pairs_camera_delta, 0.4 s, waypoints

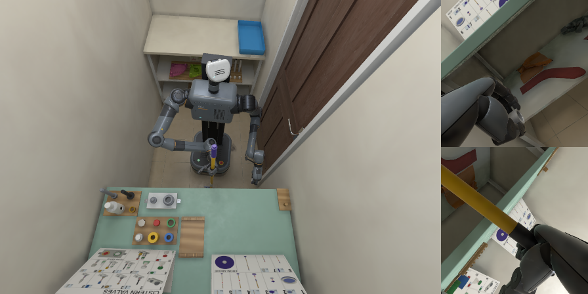R -89 188 1179, -54 76 -37, 84 51 -18, 33, tips 17 -10 123, 24 40 66, 6 39 66, -13 36 60. L 253 255 1445, -6 57 82, -2 -82 57, 23, tips 17 -26 124, 25 -65 125, 6 -65 124, -14 -43 57. Base. Camera 2051, 6 -44 -90

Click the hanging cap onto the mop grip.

R: position x=+1 y=-2 z=-2 rotation rx=+0.5 ry=+0.4 rz=-0.3 grip=+3 thumb thumb_x=+0 thumb_y=+0 thumb_z=+0 index index_x=+0 index_y=+2 index_z=-3 middle middle_x=+0 middle_y=+3 middle_z=-4 ring ring_x=+0 ring_y=+2 ring_z=-2 | L: position x=+4 y=-30 z=-59 grip=-14 thumb thumb_x=+3 thumb_y=-27 thumb_z=-9 index index_x=-1 index_y=+14 index_z=-5 middle middle_x=+0 middle_y=+12 middle_z=-4 ring ring_x=+0 ring_y=+0 ring_z=+0 | base forward=+0 left=+0 turn_left=+0.0
